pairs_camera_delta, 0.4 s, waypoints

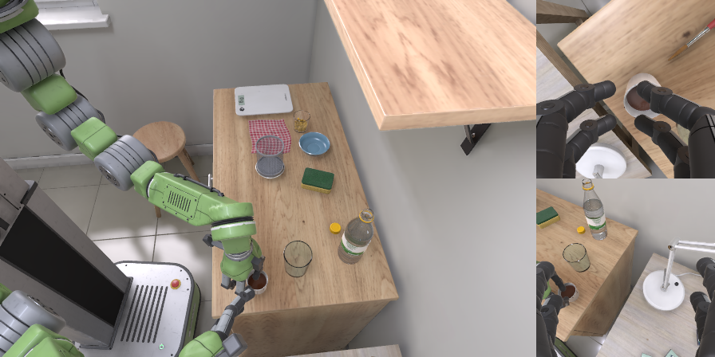R 2 243 479, 64 3 77, 58 64 -51, 126, tips 18 -74 147, 18 74 147, -18 74 147, -18 -74 147. L -55 240 779, 4 64 77, 49 -68 55, 18, tips 19 17 147, 18 -17 146, -18 -17 146, -18 17 147. Camera 852, 0 -60 -80

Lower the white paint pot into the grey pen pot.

R: position x=+1 y=+1 z=+0 | L: position x=+0 y=+15 z=+19 grip=+1 thumb thumb_x=+0 thumb_y=+0 thumb_z=-1 index index_x=+0 index_y=+0 index_z=+0 middle middle_x=+0 middle_y=+0 middle_z=+0 ring ring_x=+0 ring_y=+0 ring_z=+0
